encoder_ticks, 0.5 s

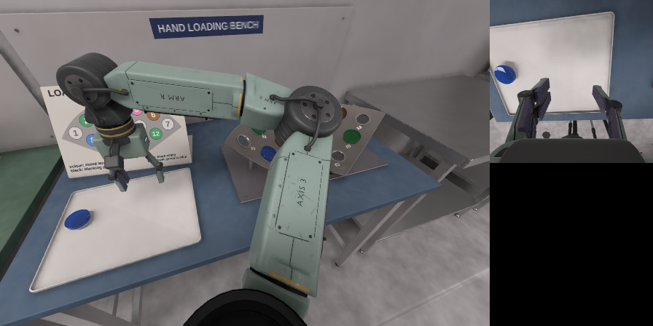R joints 25 112 -71 111 -65 95 -101, 565 262 984, 3 6 -100, 23 -97 -5, 74. Torso joints 600. Base. Head 0 42. Camera 239 0 1336, 74 0 -67, 0 -100 0
2329,3320,1236,3315,1312,3128,899,74,600,0,0,2048,2049,2529

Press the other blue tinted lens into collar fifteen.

2045,3311,1133,3147,1268,3134,949,74,599,0,0,2048,2050,2529
